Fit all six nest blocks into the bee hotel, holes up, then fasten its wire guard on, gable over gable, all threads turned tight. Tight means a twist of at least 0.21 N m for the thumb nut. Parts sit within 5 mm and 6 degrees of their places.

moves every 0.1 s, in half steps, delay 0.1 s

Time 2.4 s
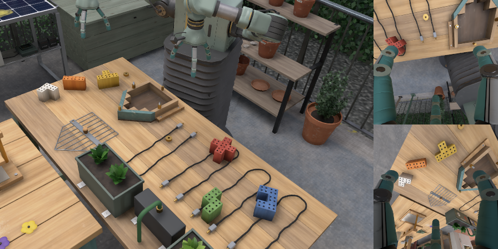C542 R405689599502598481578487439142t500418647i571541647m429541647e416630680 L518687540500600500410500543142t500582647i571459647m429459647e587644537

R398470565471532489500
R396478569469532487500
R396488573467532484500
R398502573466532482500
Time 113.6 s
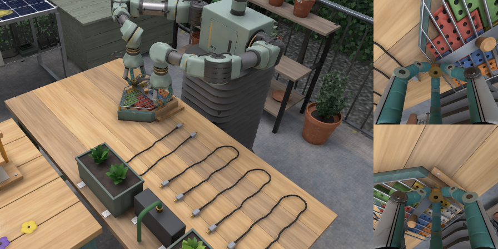C542 R456745584500600500579500561022t500481646i517510647m485511646e436687651 L489745550500600500456500590022t500519646i517490647m483490646e540669505

R502496498498670500500 L504496500500670500500
R502498498498670500500 L504496500500672500500
R502498498498670502500 L504496500500672500500
R502496498500670500500 L502496500500670500500
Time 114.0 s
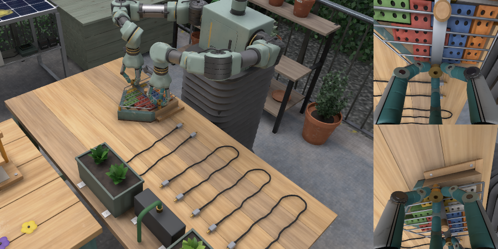C542 R456745584500600500598500478022t500481646i517510647m485511646e437692651 L489745550500600500542501591022t500519646i516490647m483489646e540666506

R502496496500670500500 L502496500500670498500i488506494m512504495
R502496498500668500500 L502496500500666498500
R502496498500646500500 L502496500500646500500
R502496498500616500500i487495494m507493496 L502496500500616500500
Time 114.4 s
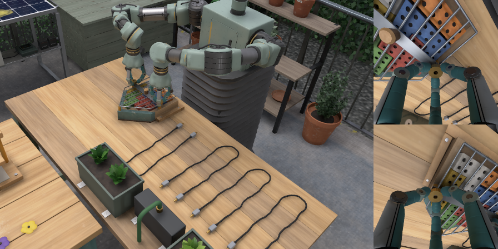C542 R456745584500600500547500412022t500480646i517510646m485510646e437699650 L489745550500600500596500528022t500519646i516490646m483489646e540663507

R502496498500576500500 L502496500500576500500
hold
hold
Rt500508497i490496495m506495496
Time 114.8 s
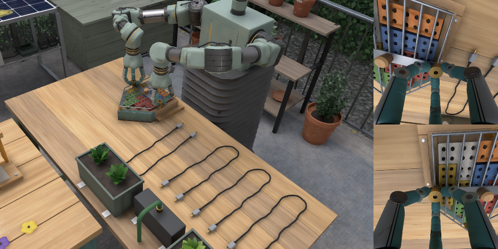C542 R456745584500600500516500401022t500480646i516510646m484509646e438701649 L489745550500600500600500496022t500519646i516490646m483489646e539662508

Rt500509497i489495495m507494496
Rt500509496i488495494m508494495 Li489505495
Rt500507497i491496496m506495497 Lt500494498i492504497m510503496
R502496498498496502500t500502499i497499499m502498499 L502496500500498500500t500498499i497501499m503501499
R502496498498490502500t500499500i501500500m499500500 L502496500500492500500t500501500i501500500m499500500
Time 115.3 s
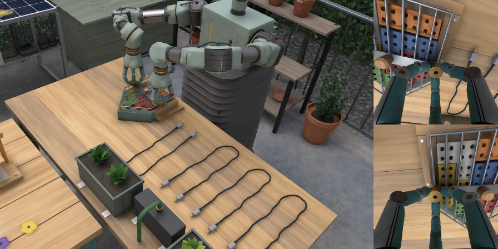C542 R456745584500600500516500401023t500479647i516510646m484509646e438701649 L489745550500600500600500496023t500519646i516490647m483489647e539662508

R502496500500474502500t500498500i502501500m498501500 L502498500500476500500t500502500i502499500m498499500
R502498500500454500500t500497500i503502500m497502500 L504498500500452500500t500503500i503498500m497498500
R504498500502416500500t500497500i503502500m496503500 L504498498500414502500t500503500i503498500m497498500
R504498500500382500500m497502500 L504498498500378502500
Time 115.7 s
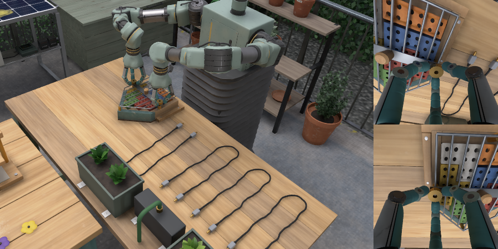C542 R456745584500600500535500406030t500476647i519512647m481511646e437700650 L489745550500600500599500515030t500523646i519489647m480488647e539662508

R504498502502356500500i503501500 L504498498500352502500i503498500
R504496502500344500500i502501500m499501501 L504498500500338500500t500501500i502499500m499500500
R502496502500338502500m499501501 L502498500502332500500t500501500
R502496500500336500500 L502498500502330500500t500501500i501500500
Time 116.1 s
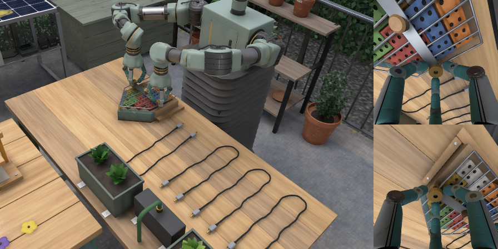C542 R456745584500600500590500456034t500475647i522513647m479513647e437694651 L489745550500600500559500581034t500525646i522487647m478487647e540665506

R502498500500336502500m499500500 L502498498500330500500t500501500
R504498500502336502500 L504498500500330500500e501532490
R504498500500336502500 L504498500500330500500
R504496500502336500500 L504498500500330502500
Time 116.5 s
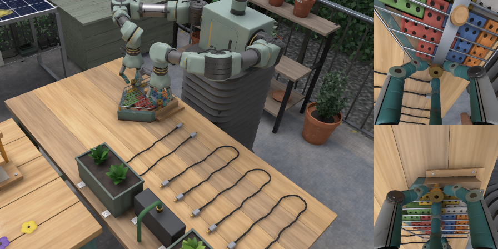C542 R456745584499600500592501539035t500475647i522513647m478513647e436688651 L489745550500600500476500597035t500525646i522487647m478487647e540669505

R502496500502336500500 L502498500500330502500
R502496500502336500500 L502498500500330500500
R502496500500334500500 L504498500500330500500
R502496500500334500500 L502498500500330500500
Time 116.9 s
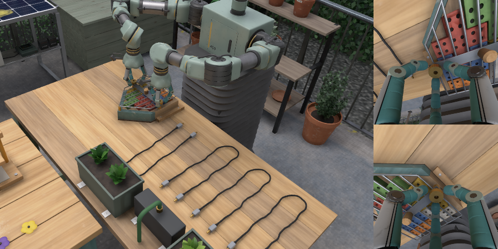C542 R456745584500600500532500595035t500475647i522513647m478513647e436683651 L489745550500600500410500543035t500525646i522487647m478487647e540673504

R502496500500334500500 L504498500500330500500e498540496
R502498500500336502500 L502496500500330500500
R504498500500336502500 L504498500500330500500
R504496500500336502500 L502496500500330500500
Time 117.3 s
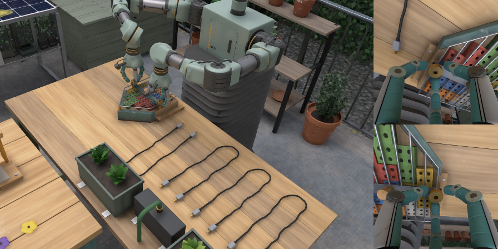C542 R456745584499600499449500586035t500475647i522513647m478513647e437678651 L489745550500600500409500458035t500525646i522487647m478487647e541679503

R504496500502336500500 L504498500500330500500
R502496500502336500500 L504498500500330500500e498548500
R502498500502336500500 L504498500500328500500
R502498500500336500500 L502498500500328500500
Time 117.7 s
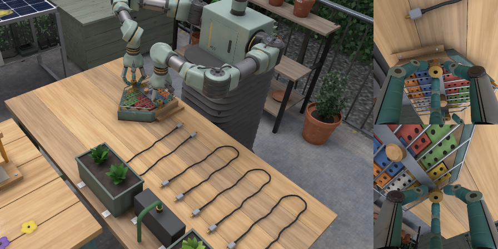C542 R456745584500600500402500519035t500475647i522513647m478513647e437673650 L489745550500600500474500403035t500525646i522487647m478487647e541685502

R502498500500334500500 L502498500500330500500
R502496500500338500500t500505500i496498500m504498500 L502498500500334500500t500496500i496502500m504503500
R500496498500358502500t500506500i496497500 L502498502500356500500t500495500i495503500m505503500
R500496498500388502500t500506500i496497500m504498500 L502498504500384500500
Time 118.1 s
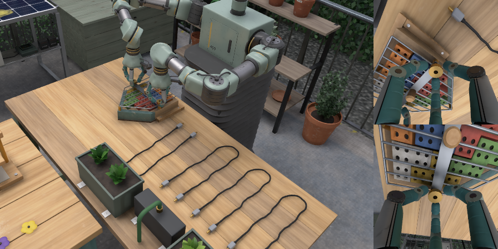C542 R456745584500600500420500440029t500478647i520512647m480511647e438670650 L489745550500600500556500417029t500522646i520489647m481489647e540692503

R500498498500428502500t500506500i495497500m505497500 L502498504500428500500t500495500i495503500m505503500
R500498498500468500500t500501499i495497500 L502498502500468500500t500501500i495503500m505503500
R498498500500506500500i495497500m502499500 L502498502500508500500t500501500i495503500m501501500
R498498500500542500500t500509497i494497497m506496497 L502498502500540500500t500493497i493504496m508505495e500498500
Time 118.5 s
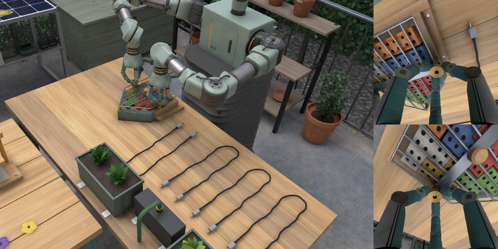C542 R456745584500600499440499420024t500478648i516509647m483510647e438668650 L488745550500600500577500437025t500523647i516491648m483490648e540694503

R500498502500584500500t500520491i482490489m519489489 L504498500500580500500t500481492i481510488m521512487
R500498502500620500500t500529484i471485478m529483479 L504498498500612500500t500477489i477513484m526515483
R500498502500646500500t500531482i467483474m531480475 L504496498500636502500m525514484
R500496502500660500500m530479476 L504496498500648502500m524515484
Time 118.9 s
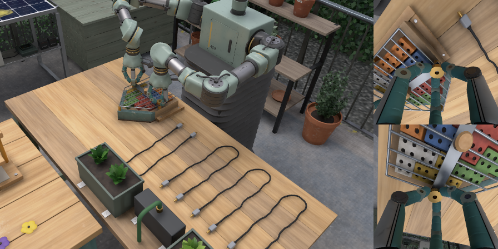C542 R456745584500600500409500458020t500481647i515507646m486511646e438671650 L489745550500600500540500408020t500520646i514491646m484490647e540691503

R502496504500666500500i468484475m529479476 L504496498500652502500t500477488i476515483m527517481
R504496504500668500500t500529483m529478476 L504496498500654500500t500475486i473517479m530519478
R504496502498668500500 L504496498500654500500t500477488i476516483m527517481
R506496503500666500500 L504496498500654500500t500478489i478515484m525517482
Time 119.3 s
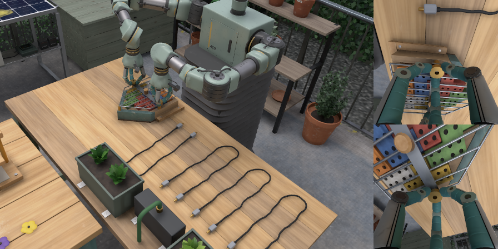C542 R456746584500600500409500541020t500481647i515508646m486511646e437675651 L489745550500600500463500407020t500520646i514491646m485490646e541684502

R508496503500666500500 L504496498500654500500t500480490i479514486m523516484
R508496501500666500500 L504496498500656500500
R508496501500666500500 L502496498500656500500t500477488i476516483m526518481
R508496501500666500500m528477476 L502496498500656500500t500480490i479514486m523516484
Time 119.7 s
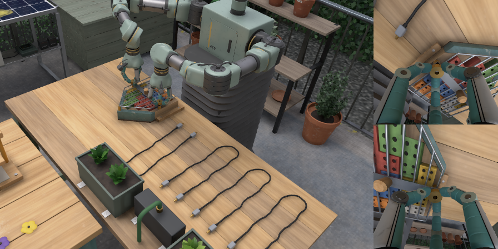C542 R456746584500600500471500596020t500481647i515508646m486511646e436680652 L489745550500600500407500462020t500520646i514492646m484490646e541678502

R510496499500664500500 L502496498500654500500t500478489i478515484m525517483
R510496497500664500500 L502496498500654500500
R508496497498664500500 L502496498500654500500t500476487i475517481m528519480e497480506
R509496495498664500500 L500496500500656500500t500477488i476516483m526518481
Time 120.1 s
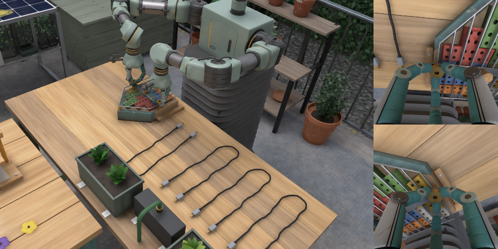C542 R456746584500600500553500585020t500481647i515508646m486511646e436685652 L489745549500600500408500540020t500520646i514492646m484490647e541673503

R507496495498652500500m528476476 L500496500500656500500t500476487i475517481m527519479
R507496495500638500500 L500496500500654500500t500474485i473518478m530521476
R505496494500616500500 L500496502500646500500t500473484i471519477m531521475
R505496494500596500500 L500496502500634500500
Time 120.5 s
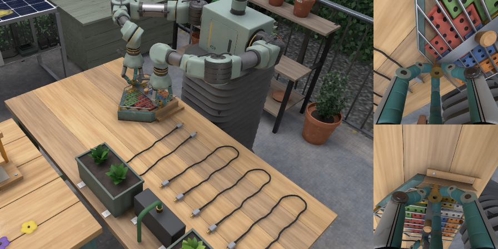C542 R457746584500600500597500526020t500481647i515507646m486511646e436690651 L489745549500600500464500593020t500519646i513492646m484490646e540669504

R505496494500574500500i467485475m527475476 L500496502500614500500
R505496494498554500500 L502496500500594500500
L502496500500572500500
R503496494498518500500i466487475m525474476 L502496500500554500500i474521478
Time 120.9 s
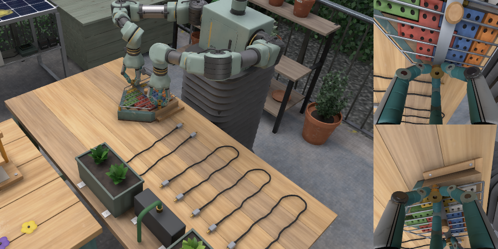C542 R457746584500600500600500493020t500481647i516506646m487511646e437692651 L488746549500600500517500598020t500519646i512490646m483492647e540667506

L504496500500534500500
hold
Ri465488474m524472476 Li476522478m534518474
hold
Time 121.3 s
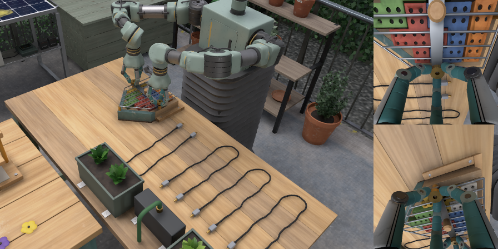C542 R457746584500600500599500489020t500481647i516506646m487511646e437693651 L488746549500600500531500595020t500520646i511490645m482492647e540666506

hold
hold
R502496496500542502500 L504496500500542500500
R503496494500576500500 L504496502500578500500t499473484i477523478m535518474
R503496494500578500500t501529484i464489475m524471476 L504496502500580500500
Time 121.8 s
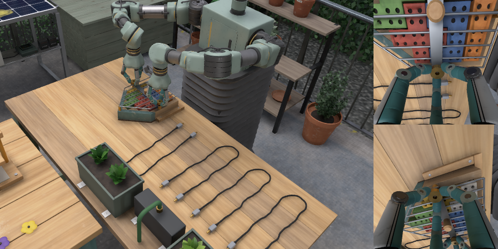C542 R457746584500600500598500482020t500481647i516506646m487511646e437693650 L488746550500600500539500592020t500520646i511490645m482492647e540666506

R502496496500554500500
Rt501529484m523470476 Lt499473484i478524479m536516474
L504496498
Rt501529483i463492475m522468475 Lt499473485i479524480m538515474
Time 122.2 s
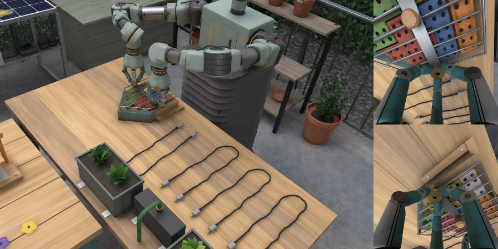C542 R457746584500600500589500455020t500480647i516505646m487512646e437695650 L488746550500600500563500578020t500519646i510491645m480493647e539665507

Lt499473485
R500496496t501529483 Lt499473484i480525480m538514473
Rt501523488i471491481m520475481 Lt499479489i481517485m529513482
Rt500508497i489498496m507492496 Lt500493497i494507496m511504495
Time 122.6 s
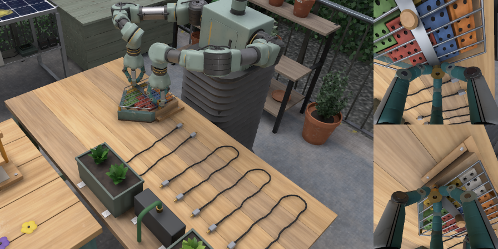C542 R457746584500600500589500455020t500480647i516505646m487512646e437695650 L488745550500600500564500577020t500520646i511491645m481493647e539665507

Rt500499500i500501500m499500500 Lt500501500i501500500m499500500
Rt500498500i501501500m498500500 Lt500502500i502499500m499499500
Rt500497500i501502500m496500500 Lt500503500i503499500m498498500
Rt500496499i501502499m496501500 Lt500503500i503499500m498498500
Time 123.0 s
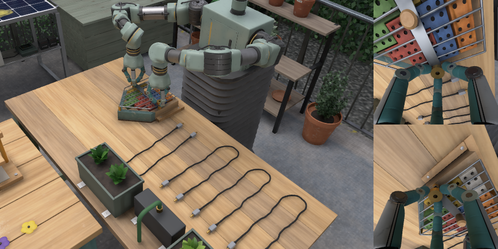C542 R457746583500600500589500454026t500478647i521506647m486513646e437695650 L488745550500600500564500577026t500523647i513489646m478492647e539665507

Rt500494499i504506499m492502500 Lt500506499i509497500m497495499
Rt500496500i504507500m493501501 Lt500505500i509498501m498496500
Ri503507500 Lt500501500m500496500
R504496500i501503500
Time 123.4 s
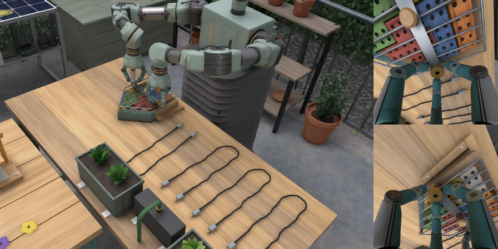C542 R457746583500600500589500454038t500472647i524513646m478514646e437695650 L488745550500600500564500577037t500528646i521487646m476488647e540665507

R504494500t500501500i499501500m499499500 L504494500
R504478500m499499500 L504476500
R502456504 L508454497i501500500
R495426524500504500500 L530424485500496500500
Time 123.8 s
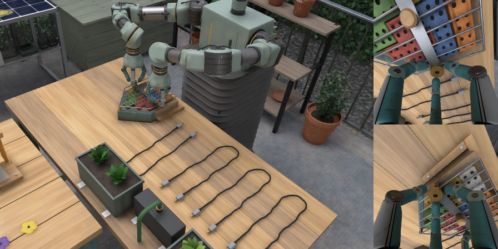C542 R457744583500600500589500454037t500473647i523514646m477513647e437694650 L488743550500600500564500577037t500526646i522487646m477487647e540663507

R487404549500506500500 L558402468500490500500
R476396576498510500500 L586398453500484500500
R470404591500510500500 L603406445502480500500
R472424588500510500500 L596428448500482500500
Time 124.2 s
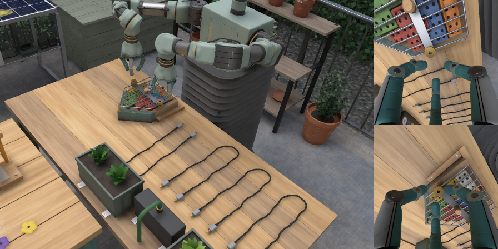C542 R453730592500600499587500451037t500473647i523514646m477513647e437685659 L498729544500600500559500581037t500527646i523487646m477487647e551653501

R478446570 L577448458500486500500
R487468543 L549470473500492500500
L526484485
R499492508
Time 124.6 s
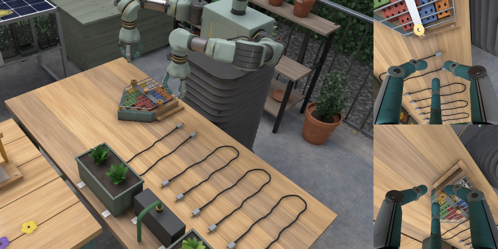C542 R451723601500600499585500448037t500473647i523514646m477513647e438682668 L507723539499600500554500584037t500527646i523487646m477487647e562650496

hold
hold
hold
hold
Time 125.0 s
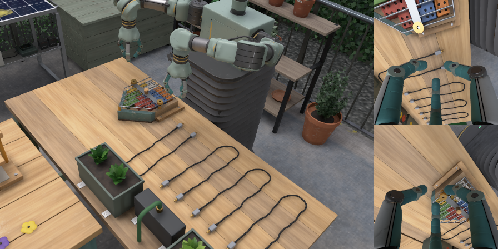C542 R450723601500600500585500448037t500473647i523514646m477513647e438681668 L507723538500600500554500584037t500527646i523487646m477487647e562649496

hold
hold
hold
hold
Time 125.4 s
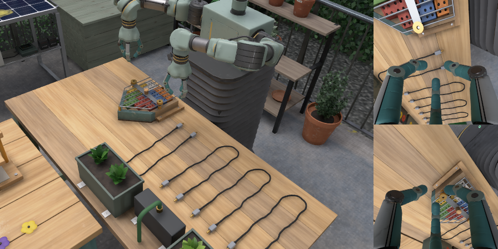C542 R450723601500600500585500448037t500473647i523514646m477513647e438681668 L507723538500600500554500584037t500527646i523487646m477487647e562649496

hold
hold
hold
hold
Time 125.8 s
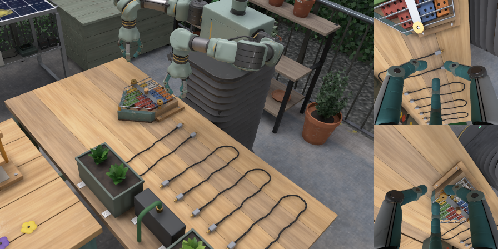C542 R450723601500600500585500448037t500473647i523514646m477513647e438681668 L507723538500600500554500584037t500527646i523487646m477487647e562649496

done
